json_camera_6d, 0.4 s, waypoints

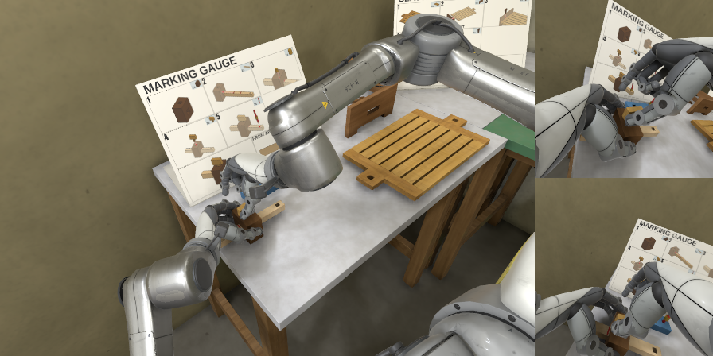R -69 46 687, -31 69 65, -56 -69 47, 33, tips 13 14 134, 16 81 135, 6 47 80, -11 43 71. L -42 90 719, 71 2 70, 60 50 -62, 53, tips 13 -16 134, 25 -85 135, 7 -86 135, -11 -86 131. Camera 584, -8 -74 -67
{"right": {"position": [-0.069, 0.046, 0.687], "rotation": [-0.770, 0.222, -0.598, -0.559, -0.686, 0.465], "gripper": 0.033, "thumb": [0.013, 0.014, 0.134], "index": [0.016, 0.081, 0.135], "middle": [0.006, 0.047, 0.080], "ring": [-0.011, 0.043, 0.071]}, "left": {"position": [-0.042, 0.090, 0.719], "rotation": [0.363, -0.865, -0.347, 0.600, 0.502, -0.623], "gripper": 0.053, "thumb": [0.013, -0.016, 0.134], "index": [0.025, -0.085, 0.135], "middle": [0.007, -0.086, 0.135], "ring": [-0.011, -0.086, 0.131]}}

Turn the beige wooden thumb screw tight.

{"right": {"position": [-0.079, 0.030, 0.707], "rotation": [-0.770, 0.218, -0.600, -0.557, -0.688, 0.465], "gripper": 0.027, "thumb": [0.014, 0.021, 0.135], "index": [0.017, 0.080, 0.136], "middle": [0.006, 0.047, 0.079], "ring": [-0.011, 0.043, 0.071]}, "left": {"position": [-0.041, 0.093, 0.722], "rotation": [0.373, -0.863, -0.341, 0.598, 0.505, -0.623], "gripper": 0.039, "thumb": [0.015, -0.066, 0.116], "index": [0.023, -0.054, 0.127], "middle": [0.006, -0.069, 0.131], "ring": [-0.011, -0.079, 0.130]}}
